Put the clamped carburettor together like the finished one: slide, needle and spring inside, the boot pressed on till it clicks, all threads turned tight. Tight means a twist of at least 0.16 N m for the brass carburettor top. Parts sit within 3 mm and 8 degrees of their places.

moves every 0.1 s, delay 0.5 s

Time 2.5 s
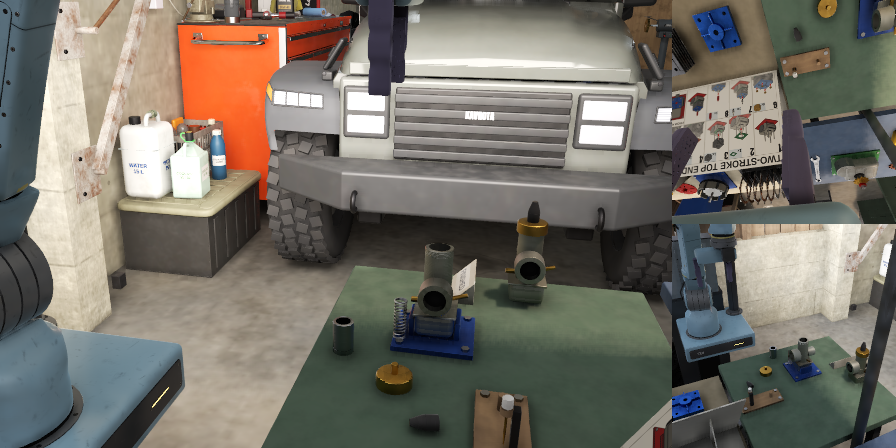C519 R515519394501600500523500597072e434480401

hold
R499504503
R499510508500500500470
R498521517
R496532525
R495539530
R495542532
R495543531
R495541530
R496542530
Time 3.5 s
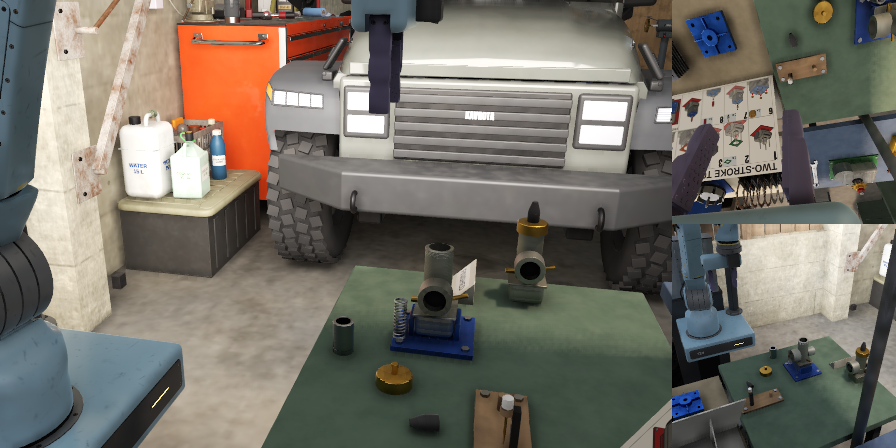C519 R514528401501600500523500597042e432480403

R496544531
R495543529
R495543529
R496544528
R496545527
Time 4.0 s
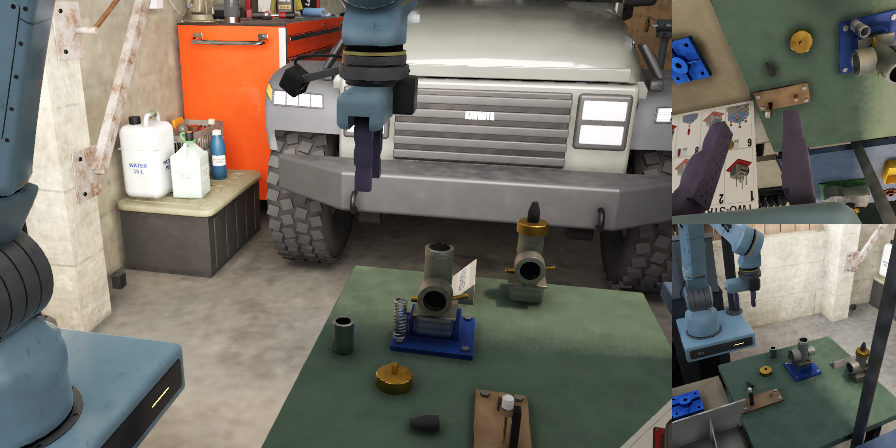C519 R511552418501600500523500597042e433480406

R496545525
R496547525
R497544520
R497541514500500501500
R498530508
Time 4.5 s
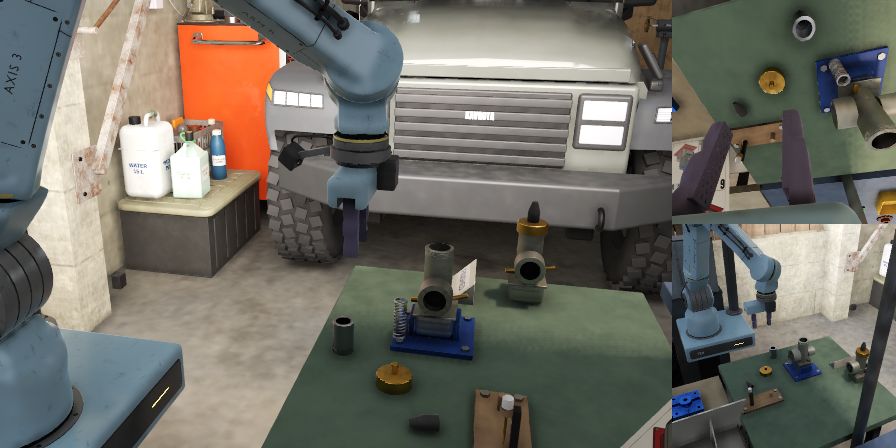C519 R509576433501600500523500597042e443483409

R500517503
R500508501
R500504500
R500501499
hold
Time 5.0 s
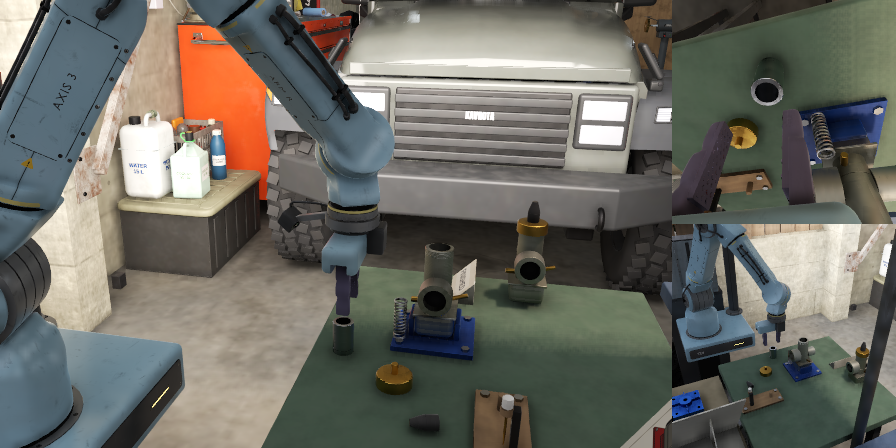C519 R507599443500600500523500597042e457490414

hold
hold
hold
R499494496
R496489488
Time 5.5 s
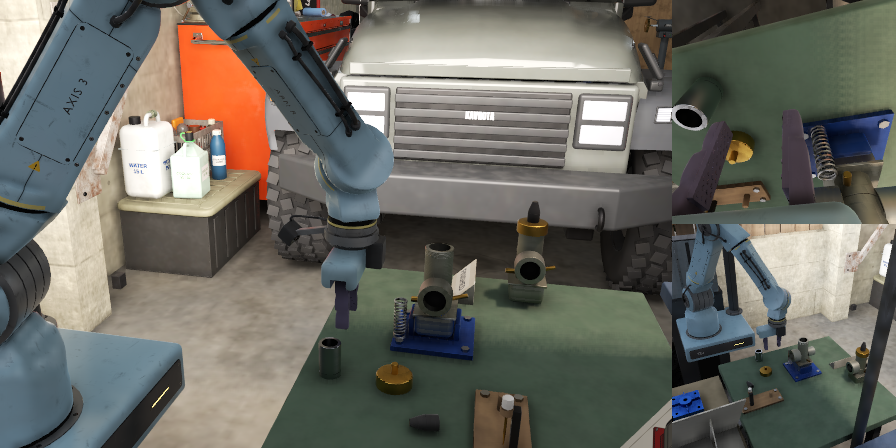C519 R507601443500600500523500597042e458491415

R491489473
R487494461
R487500458
R488506463
R493509479
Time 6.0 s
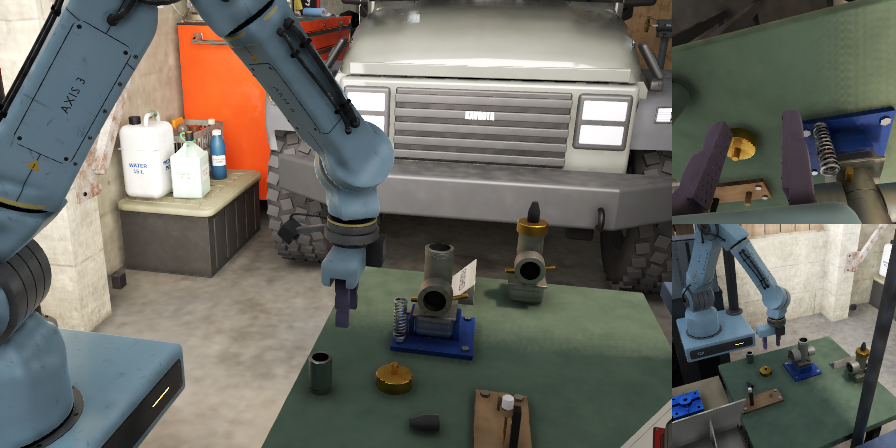C519 R506598440500600500523500597042e456490413

R497508493e504502494
R500506499
R500503499
R500501500
hold
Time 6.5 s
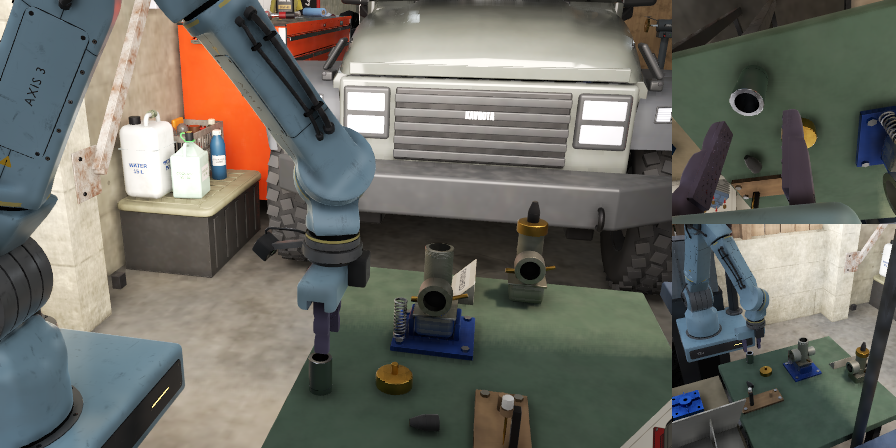C519 R501599422500600500523500597042e450487405

hold
R497505498
R494510496
R496513496
R499512498
R500507499
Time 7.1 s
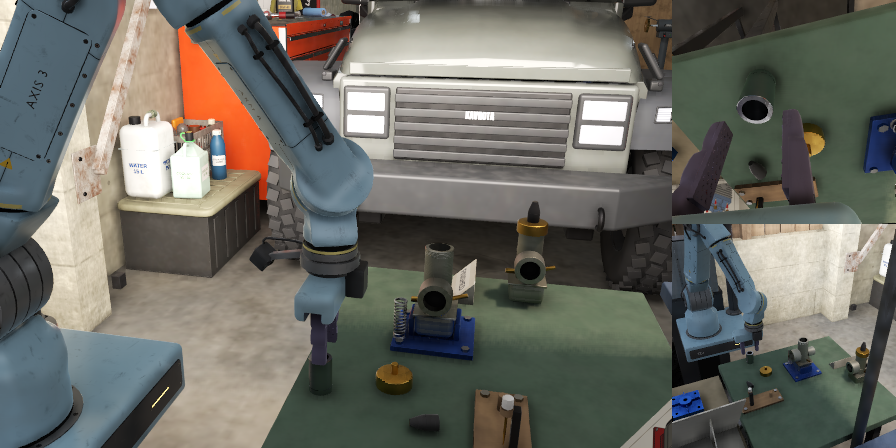C519 R500601422500600500523500597042e452487404

R499503499
hold
hold
R500499500500500500476
hold
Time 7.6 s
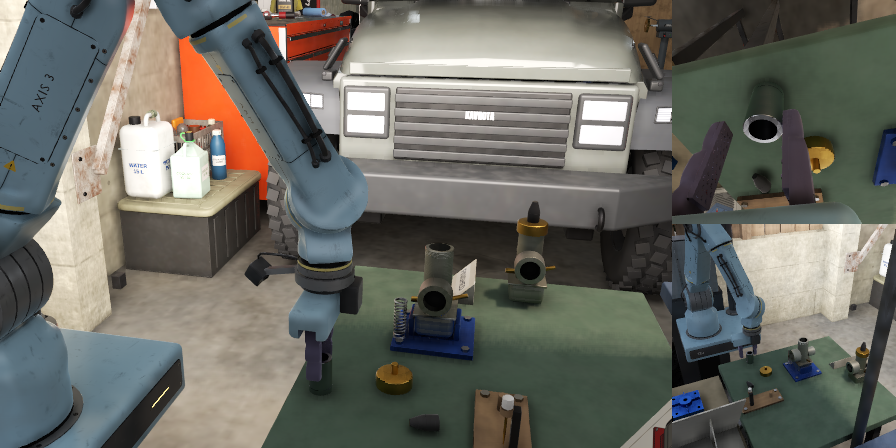C519 R499606420500600500523500597042e454489404

R500500500
hold
hold
hold
hold
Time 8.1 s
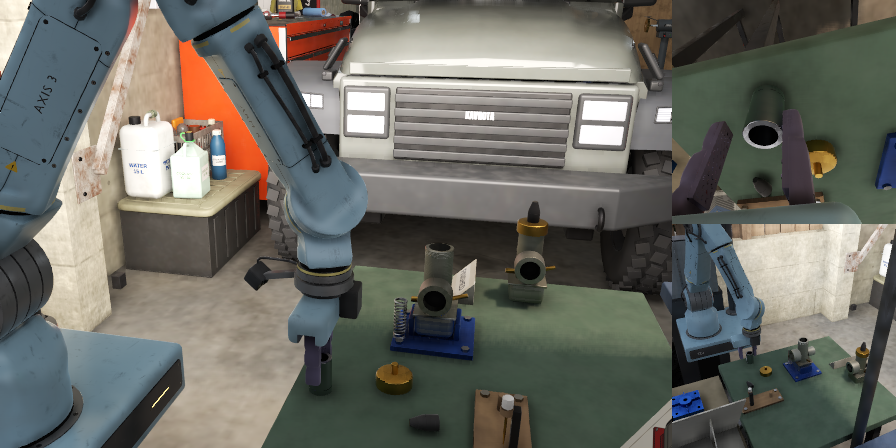C519 R499607420500600500523500597040e455489404

hold
R501493501
R504483503
R511472509
R519465515
R525463520
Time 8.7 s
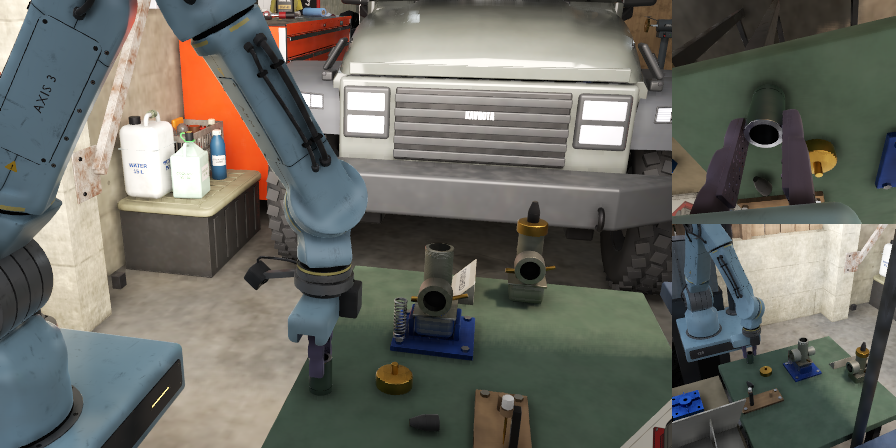C519 R499606420500600500523500597027e455489404

R528465523
R531466526
R532469526
R533470526
R534472527
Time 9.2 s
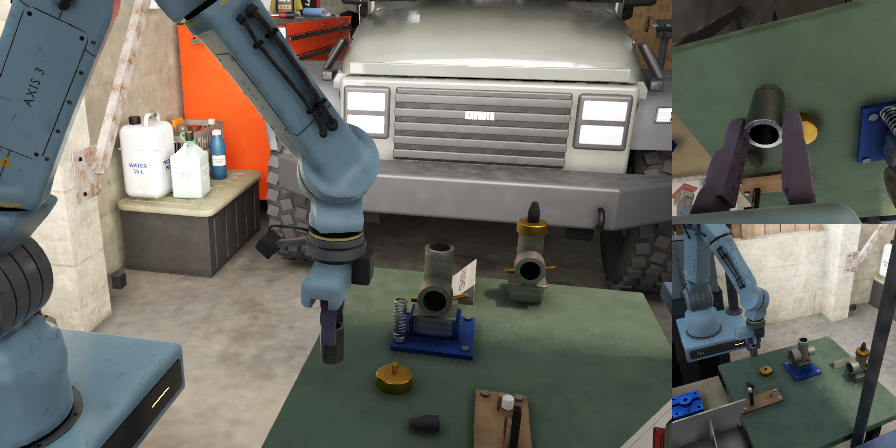C519 R505593425500600500523500597027e449486406

R535474529
R535479528
R531490525
R526502520
R514508511
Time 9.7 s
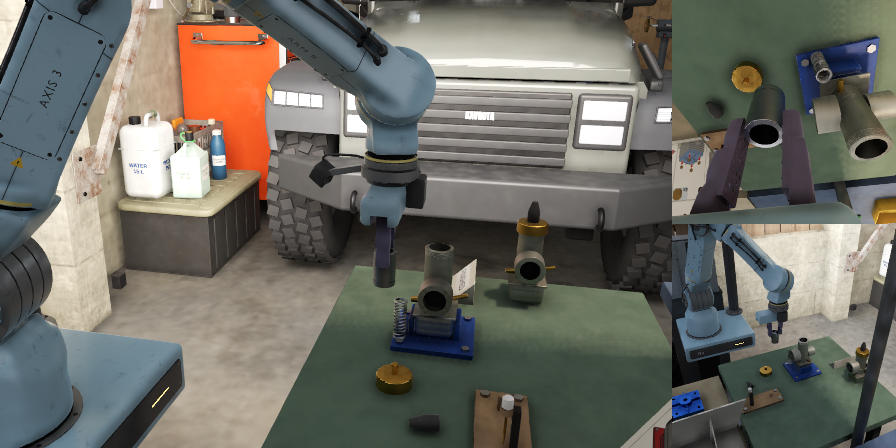C519 R522575439500600500523500597027e456489411

R505508504500500499500
R500505500
R500503500
hold
hold
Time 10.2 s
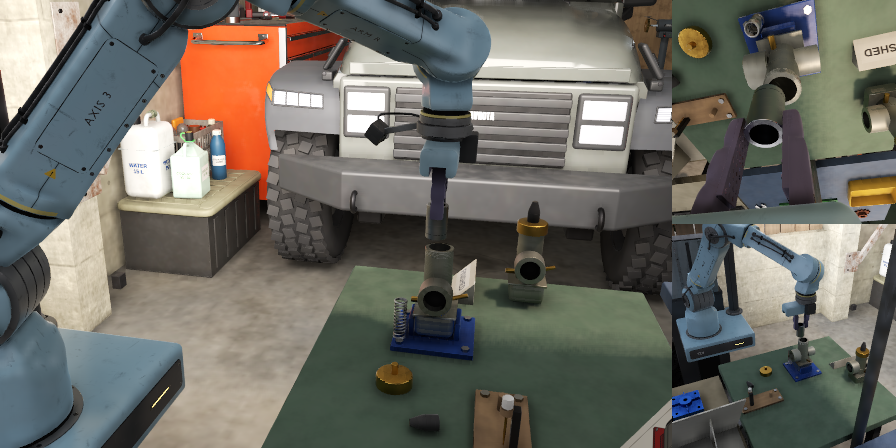C519 R538569453499600500523500597027e468498418

hold
R499502500
R498504500
R498505500
R499504500
